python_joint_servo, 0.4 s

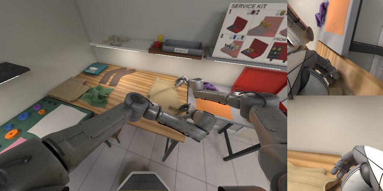R joints 59 51 -88 60 1 -5 141, 857 -310 44, 33 53 -78, 92 -37 14, 50, tips 13 18 134, 25 84 135, 7 83 136, -11 84 132. L joints 77 -14 -96 74 27 -93 64, 527 -268 37, 37 49 -79, -80 60 0, 50, tips 13 -18 134, 25 -84 135, 7 -84 135, -11 -84 132. Torso joints 692. Base. Head 0 45. Camera 137 -4 613, 70 0 -71, 0 -100 0
right.servo_j([1.033, 0.897, -1.529, 1.047, 0.023, -0.094, 2.459])
right.gripper.move(0.050)
right.move_thumb(0.013, 0.018, 0.134)
right.move_index(0.025, 0.084, 0.135)
right.move_middle(0.007, 0.083, 0.136)
right.move_ring(-0.011, 0.084, 0.132)
left.servo_j([1.345, -0.242, -1.680, 1.300, 0.468, -1.616, 1.126])
left.gripper.move(0.050)
left.move_thumb(0.013, -0.018, 0.134)
left.move_index(0.025, -0.084, 0.135)
left.move_middle(0.007, -0.084, 0.135)
left.move_ring(-0.011, -0.084, 0.132)
torso.move(0.692)
base.move(0.000, 0.000, 0.000)
head.move(-0.001, 0.785)

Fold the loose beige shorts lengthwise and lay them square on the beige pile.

right.servo_j([1.164, 1.020, -1.712, 1.258, 0.061, -0.229, 2.484])
right.move_thumb(0.013, 0.017, 0.133)
left.servo_j([1.463, -0.154, -1.636, 1.472, 0.597, -1.604, 1.225])
left.move_thumb(0.014, -0.018, 0.134)
left.move_ring(-0.011, -0.083, 0.131)
head.move(0.000, 0.787)
